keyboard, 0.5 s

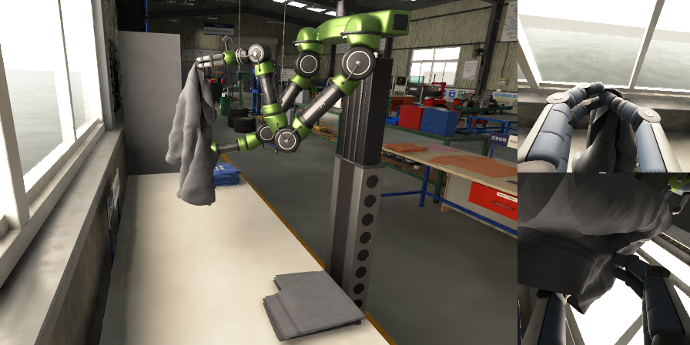R -302 329 1496, -6 -62 -78, 19 -78 60, 22, tips 0 -20 145, 12 19 147, -12 19 146. L -227 -25 1400, -95 17 -27, -27 0 96, 0, tips 0 3 140, 12 -8 145, -12 -6 144. Base. Camera 746, 1 28 96, 100 -3 0

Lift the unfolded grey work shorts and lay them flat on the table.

R> a2 f6 s2 x17 thumb 0 7 0 index 0 -7 0 middle 0 -7 0
